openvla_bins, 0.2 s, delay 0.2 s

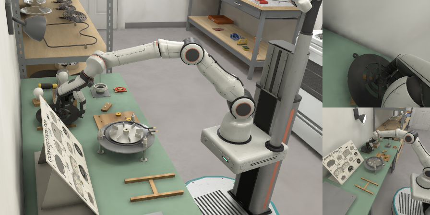R -425 29 1687, -5 87 48, -100 -5 -2, 50, tips 21 19 177, 21 116 178, 9 64 89, -14 61 80, -31 59 72. Base. Camera 919, 8 -87 -48

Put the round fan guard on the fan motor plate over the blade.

129 123 125 128 128 128 65 128 128 128 128 128 128 128 128 128 128 128 128 128 128 128 128 128 128
